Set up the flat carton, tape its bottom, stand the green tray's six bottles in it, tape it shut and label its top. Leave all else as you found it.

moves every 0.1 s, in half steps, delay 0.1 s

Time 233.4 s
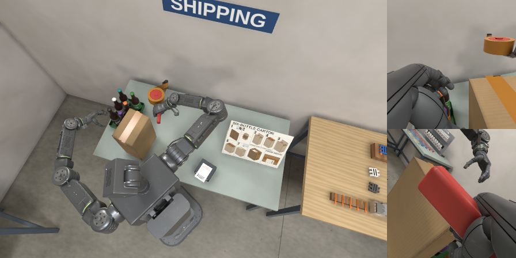C566 R443822414472596492406471480000t501529599i516528568m504526567r492521566l483532569e533756388 L368808400563578500483515403064t512499605i518422605m503423605r489422602l477421590e349772305

R619630499506482483500
R619630497503482483500
R619628497503484483500
R620626495502484480500
R622626494501486479500
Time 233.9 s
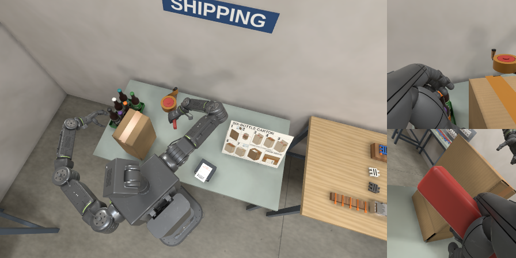C566 R468850415484598490407481469000t501529598i516528568m504526567r492521565l483532569e533762388 L368808400563578500483515403064t512499605i518422605m503423605r490422602l477421590e349772305

R625624491498486476500
R626622489497488475500
R627618487495488474500
R625614486493490473500
R610598487495492474500
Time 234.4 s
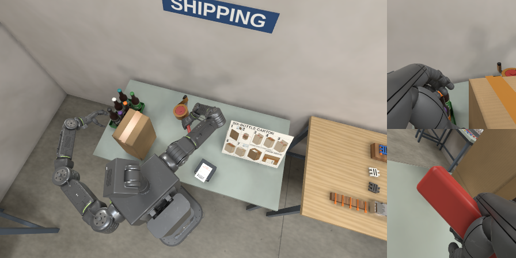C566 R490872415497599486408492462000t501529598i516528567m504526567r492521566l483532569e532776387 L368808400563578500483515403064t512499605i518422605m503423605r490422602l477421590e349772305

R589576488496494476500
R557548490
hold
hold
hold
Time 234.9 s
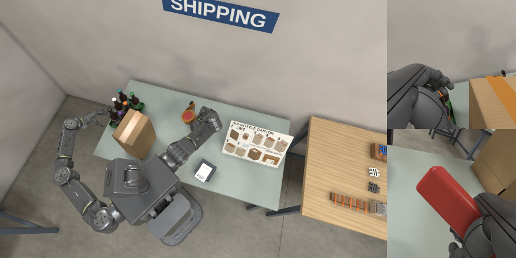C566 R507887413511598482409503459000t500529598i516528567m504526567r492521566l483532569e529788385 L368808400563578500483515403064t512499605i518422605m503423605r490422602l477421590e349772305

R501498498503500499500
hold
R498496499503500502500
hold
hold
hold
